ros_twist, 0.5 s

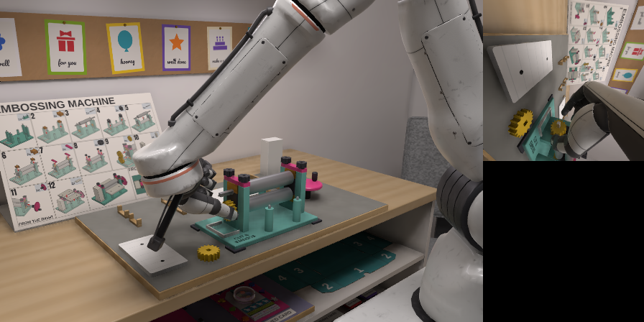R 517 142 80, 5 -83 -55, 100 6 0, 32, tips 21 29 177, 22 103 178, 9 62 105, -14 57 93, -30 55 85. Base. Camera -160 634 415, 75 -61 -27, -63 -78 2

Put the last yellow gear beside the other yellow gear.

twist: {linear: {x: -0.019, y: 0.020, z: 0.048}, angular: {x: 0.58, y: 0.15, z: 0.76}}
gripper: {position: 0.032}
thumb: {thumb_x: 0.000, thumb_y: 0.000, thumb_z: 0.000}
index: {index_x: 0.000, index_y: 0.000, index_z: 0.000}
middle: {middle_x: 0.000, middle_y: 0.000, middle_z: 0.000}
ring: {ring_x: 0.000, ring_y: 0.000, ring_z: 0.000}
little: {little_x: 0.000, little_y: 0.000, little_z: 0.000}
cmd_vel: {linear: {x: 0.000, y: 0.000}, angular: {z: 0.000}}
